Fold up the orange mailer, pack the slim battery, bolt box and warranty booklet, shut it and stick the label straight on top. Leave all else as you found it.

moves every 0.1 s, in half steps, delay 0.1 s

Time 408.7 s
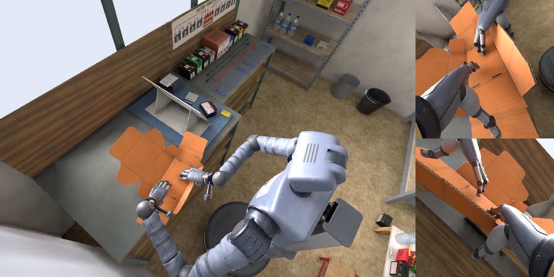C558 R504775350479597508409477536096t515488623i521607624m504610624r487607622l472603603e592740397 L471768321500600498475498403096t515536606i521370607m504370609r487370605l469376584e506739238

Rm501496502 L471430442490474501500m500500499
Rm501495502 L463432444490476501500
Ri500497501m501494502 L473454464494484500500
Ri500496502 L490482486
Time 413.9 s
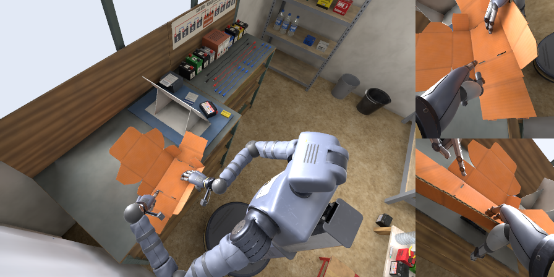C558 R505775348480597512417476551096t515488623i521606624m506607625r487607622l472603603e589743390 L457765310497598480485480403000t526416588i526359600m506460564r490463558l483472570e499732237

Rm497484502 Li501495494l500499496
Rm496484502 Ll500499496
Rt500499500 Ll501498496
Li501500500l500498496
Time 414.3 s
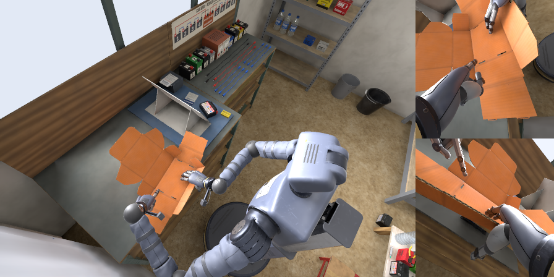C558 R505774347480597512417476550096t515488623i521606624m504605625r487607622l472603603e589743390 L457765310497598480485480403000t526416588i527354594m506460564r490463558l482471565e499732237

L501502502l500498496
Rm499486502 Li500501501l500498496
Rt500501500m499488502 L502502506l500498497
Rm500489503 L516504529496496501500i500501501l500498497
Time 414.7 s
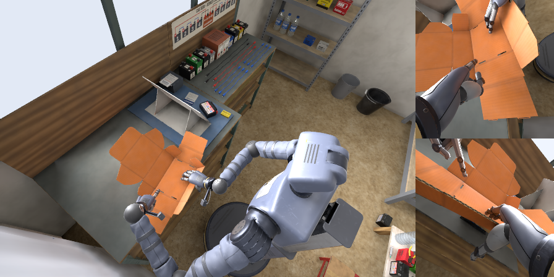C558 R505774348479597513417476551096t515488623i521606624m502603625r487607622l472603603e589743390 L458765310497598480485480403000t526416588i527355596m506460564r490463558l481468561e499732237

L536508554492492502500l500497497
Rm500490503 L546510566490492501500l500497497
Rm501491502 L543512563490492501500i500501501l500497497
L526518542l499497497
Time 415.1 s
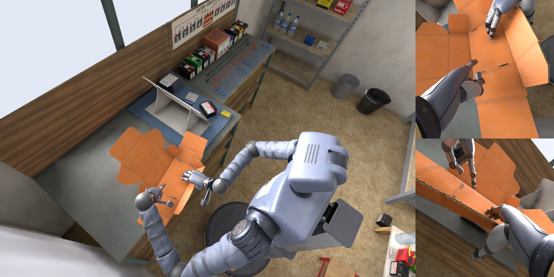C558 R506774348479597513417476551096t515488623i521606624m503603626r487607622l472603603e589743390 L467767322498596473491473404000t526416588i527356597m506460564r490462558l480465557e498736246

R503518503496500493500m501492501 L509526518498498501500
R504510507496488493500m500493501 L501530504l500498498
R501500512496478493500 L498528501
R494496514496480493500m501495501e505480534 L498518501
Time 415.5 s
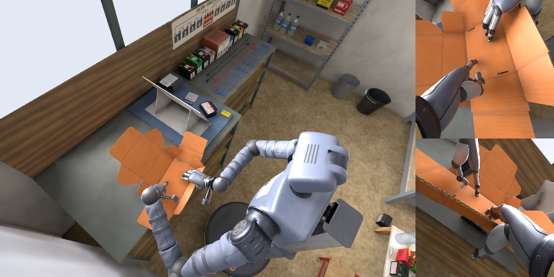C558 R506774349480597511413477544096t515488623i521606624m503601626r487607622l472603603e591742394 L468772325497596473492473404000t526416588i528356596m506460564r490463558l479462554e499738247

R485496513496486495500e496480524 Li498501502
R479498512496492495500m501501500 L500510500i498503503
R474500511m501503500 Li498505506
R477506508m501505499 Li499504504
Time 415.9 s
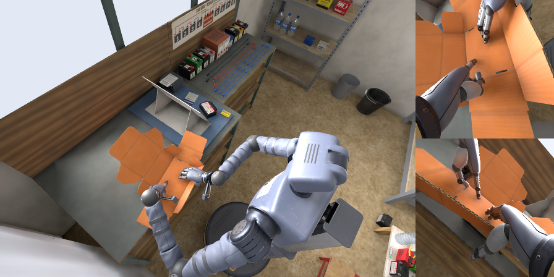C558 R501773351482598508410480538096t515488623i521606624m504600627r487607622l472603603e589738397 L468773325498597475492474404000t526416588i526355594m506460564r490463558l479462554e500738247

R485512506m500506498 Li500506507
R492516502m500506498 Li502507507
R496520501m499505499 Li504509510
R499518502m500504500 Li506511511
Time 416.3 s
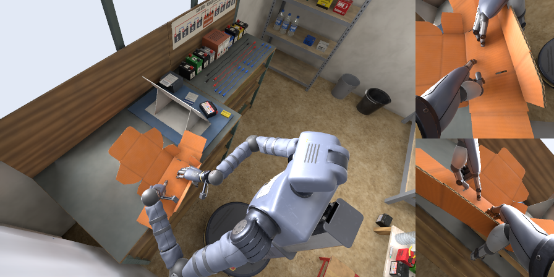C558 R500774352481598508410479538096t515488623i521606624m504606624r487607622l472603603e589739396 L468773325498597475493475404000t526416588i525356595m506460564r490463558l479462554e500738247

L499506496i508511511
R499516502m500501501 L501496489498498499500i508512511e503502495
Rt500500499 L501480481502496499500i507511511e505498482
L500470477504494499500i502506505e504494476
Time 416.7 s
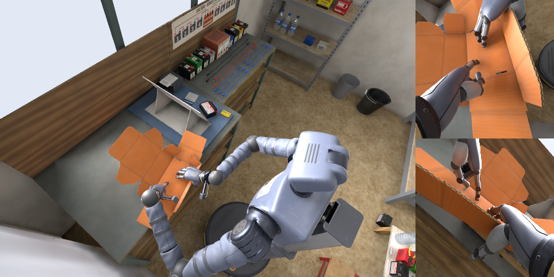C558 R500774352480598508410479538096t515488623i521606624m504609624r487607622l472603603e589739396 L468770323498597476495476403000t526416588i533365605m506460564r490463558l479462554e501738245

Rt501501500m500498502 L498466480504492501500i496495496
Rt501503501 L499478488504494499500i494491492
Rt501505502m500497502 Li495491492
Li497495495
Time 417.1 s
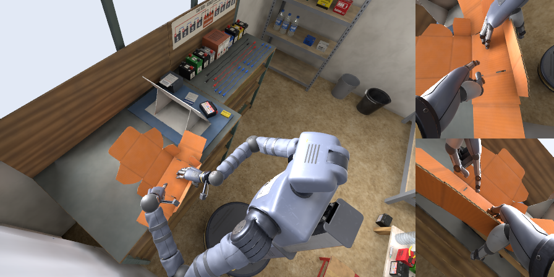C558 R500774352480598508410478538096t516491623i521606624m504609625r487607622l472603603e589739396 L469765320500598479499479402000t526416588i528358598m506460564r490463558l479462554e501737241

Rm500496502
Rm501496501 Li499499498
Rm501495501 Li500499498
Li500498498
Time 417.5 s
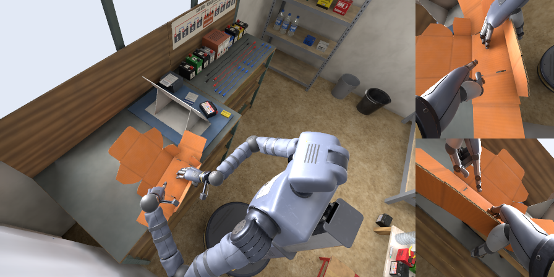C558 R500774352480598509410478538096t516493624i521606624m504608625r487607622l472603603e589739396 L469765320500598479499479402000t526416588i527358599m506460564r490463558l479462554e501737241

Rt500501500 Li500496495
Rm501494501 Li500497496
Rt500501500 L496502501i500500499
Rt500501501 Li500502502
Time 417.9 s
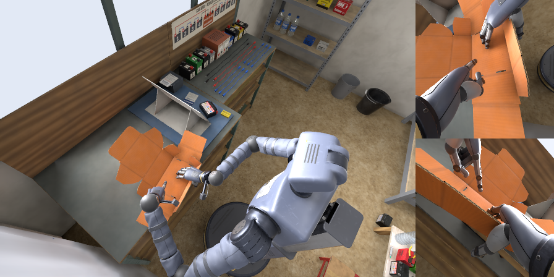C558 R500774352480598509410478538096t516494624i521606624m504608625r487607622l472603603e589739396 L468765320500598479499479402000t526416588i527355595m506460564r490463558l479462554e501737241

Rt500501500m500494502
Rm500493502
Rt500499499
Rt500497499
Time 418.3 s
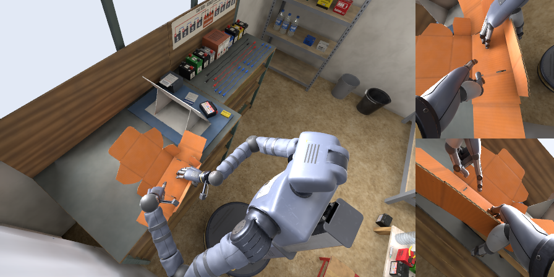C558 R500774352480598509410478538096t516494624i521606624m504608625r487607622l472603603e589739396 L468765320500598479499479402000t526416588i527356596m506460564r490463558l479462554e501737241

Rt500499500m501492502
Rt499499499
Rt500502500
Rt499500500
Rt500499500m501492502
Rt500499500
Rm500491502
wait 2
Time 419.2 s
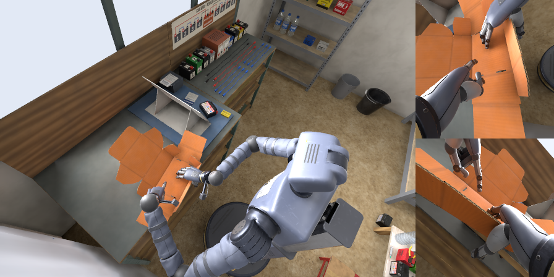C558 R500774352479597509410478538096t516492623i521606624m504607625r487607622l472603603e589739396 L468765320500598479499479402000t526416588i527356597m506460564r490463558l479462554e501737241

hold
Rm501490502
hold
hold
hold
hold
hold
hold
Rm500490502
Rm500489502
hold
hold
Rt501500500
Rm501489502
hold
hold
hold
hold
hold
Rt499500500
hold
Rm500488501
hold
hold
hold
hold
hold
Rm501488502
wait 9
Rm500488502
Rt501500500m500488503
hold
hold
hold
hold
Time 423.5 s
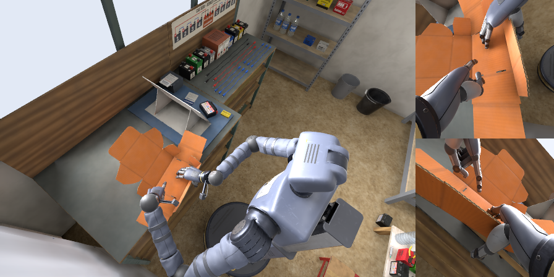C558 R499774352479597509410478538096t515492623i521606624m504606625r487607622l472603603e589739396 L468765320500598479499479402000t526416588i527356597m506460564r490463558l479462554e501737241

Rt500501500
hold
hold
Rt499500500m500489501
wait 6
L499502502e516522518
Rm501489501 Le530542539
R504516501 Le537550550
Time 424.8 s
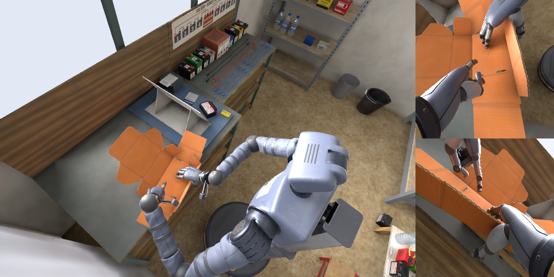C558 R499774352480597509410478538096t515492623i521606624m504606625r487607622l472603603e589739396 L468766320500598479499479402000t526416588i527356597m506460564r490463558l479462554e504742245

Le536546554
Rm501489502 L498500501e537542558
Le536536561
Le534532563
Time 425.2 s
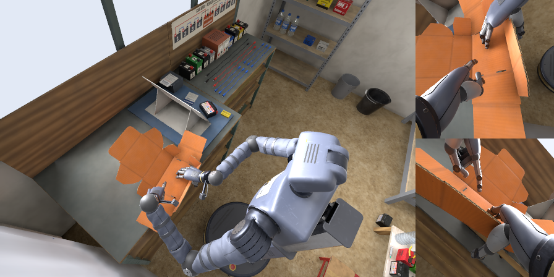C558 R500774352480598509410478538096t515492623i521606624m504607625r487607622l472603603e589739396 L468766320500598479499479402000t526416588i527356597m506460564r490463558l479462554e512751258

Rm500488502 Le531526560
hold
Rt501500500
hold
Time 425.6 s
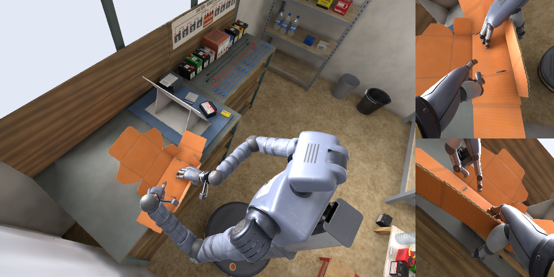C558 R500774352480598509410478538096t515492623i521606624m504607625r487607622l472603603e589739396 L468765320500598479499479402000t526416588i527356597m506460564r490463558l479462554e516754266

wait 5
Rt499500500
hold
Rm500487502
Rm500487503
hold
hold
L472504473502498501500e485488461
L447508444504494501500e469470419
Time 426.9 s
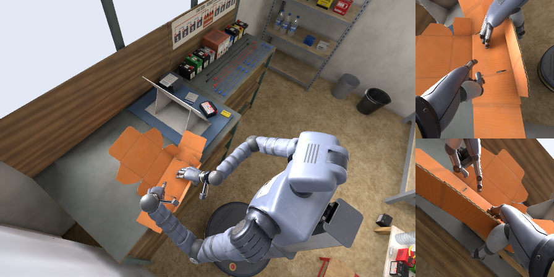C558 R500774352479597509410478538096t515491623i521606624m504606626r487607622l472603603e589739396 L466766318499598480499480402000t526416588i527356597m506460564r490463558l479462554e515753262

L435510431506494498500e465460406
L435508431506494500500e474466430
Rm501488501 L436506435506494500500
L436510443506496500500
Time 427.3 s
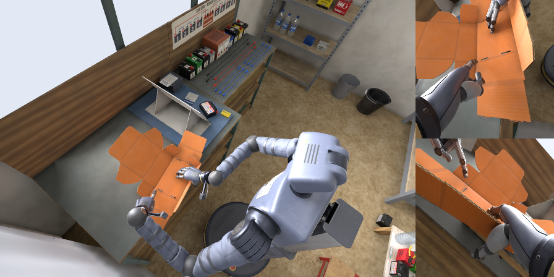C558 R499774352479597509410477538096t515491623i521606624m504606626r487607622l472603603e589739396 L454767305500599483503483401000t526416588i527356597m506460564r490463558l479462554e509746247

Rt501501500 L429520462508506500500
L425532486513518501500
L427538508515526500500
L437538526515528500500
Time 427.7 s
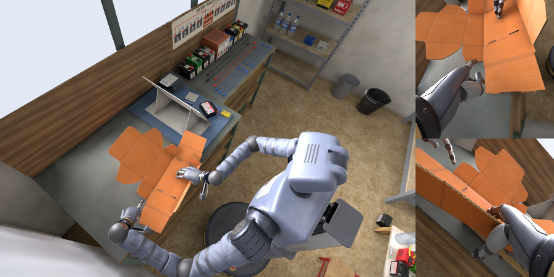C558 R499774352479597509410478538096t516492623i521606624m504606625r487607622l472603603e589739396 L437773299500600493493493401000t526416588i527356597m506460564r490463558l479462554e501741249

L459536545510526499500
L482528555506522500500
L501500541504520501500
L516472520502518499500
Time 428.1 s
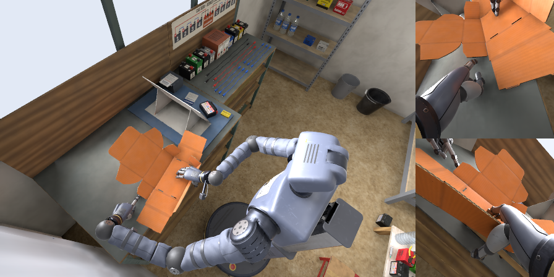C558 R499774352479597509410478538096t516492623i521606624m504606625r487607622l472603603e589739396 L432779309500600499477499403000t526416588i527356597m506460564r490463558l479462554e495737259

L529458508500516500500
L537458506498514501500
L542460515494510502500i501499499
Rt499500500 L544464525492506502500
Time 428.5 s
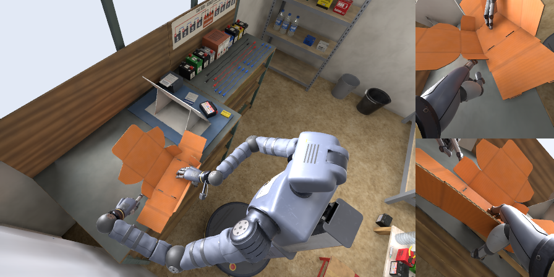C558 R499774352480597509410478538096t516492623i521606624m504606625r487607622l472603603e589739396 L438770311499600498466498406000t526416588i526357597m506460564r490463558l479462554e496738257

L544474538492500502500i501498498
L541482549492494502500i502497496e505506505
L534492555492492500500i502496494e501502510
Rm500489501 L524504558492492500500i502496494
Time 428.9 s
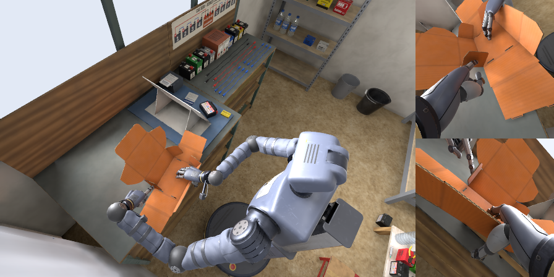C558 R499774352480597509410478538096t515492623i521606624m504606625r487607622l472603603e589739396 L448764319496600492467491406000t526416588i527357598m506460564r490463558l479462554e497739258

L512522557496492501500i501496493
L500532546502494499500i498498497
Rm500488502 L499514502502494499500i496501502
Rt501500501 L504484462i495504507
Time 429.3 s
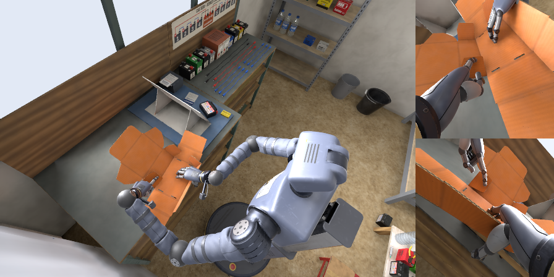C558 R499774352480598509410478538096t515492623i521606624m504606625r487607622l472603603e589739396 L450768329497599490472489405000t526416588i528353591m506460564r490463558l479462554e498741263

L507470442500496500500i496504507
L510472439500494500500i498505507
L523484427500488500500i501505506
Rt500501500 L538498413500482500500i503500500e551518423
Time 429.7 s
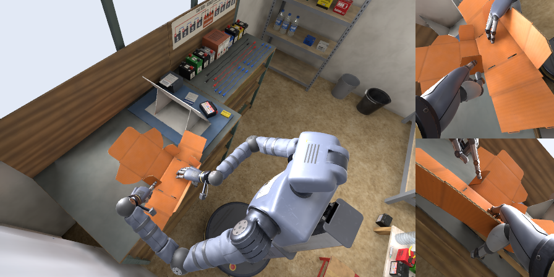C558 R499774352480598509410478538096t516491623i521606624m504607625r487607622l472603603e589739396 L452762316497599490477490403000t526416588i523358599m506460564r490463558l479462554e502741250

L544506407499480498500i503497496e565520421
L549508407499478498500e573516426
Rt500501500 L555512416500478500500i501496495e585518435
Rt500502500 L564520424502476499500i501496495e601522445
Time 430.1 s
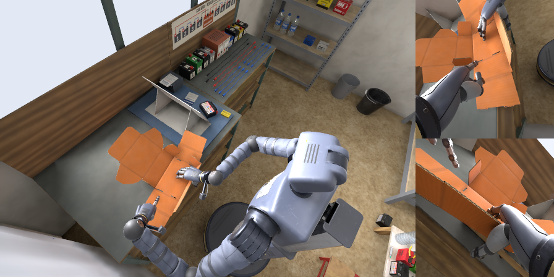C558 R499774352480598509410478538096t516492623i521606624m504606625r487607622l472603603e589739396 L463763296498600490492490401000t526416588i526358599m506460564r490463558l479462554e519746234

L571526428501474498500e612522454
L575530433501476498500e619518465
Rt499498499 L577530449502482499500
Rt500500501 L577526470502490499500
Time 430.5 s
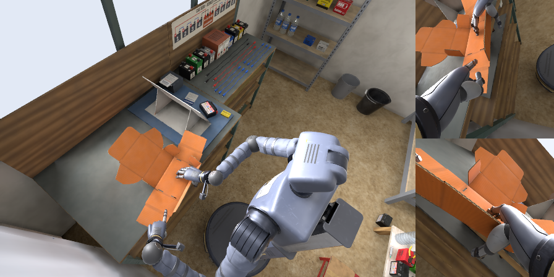C558 R499774352480598509410478538096t516494623i521606624m504607625r487607622l472603603e589739396 L479769281500600493510493401000t526416588i527355595m506460564r490463558l479462554e545750226

Rt500499500 L555516510500500500500
L523504545499508498500
L480494555499514498500
L447488548498520499500e410502521
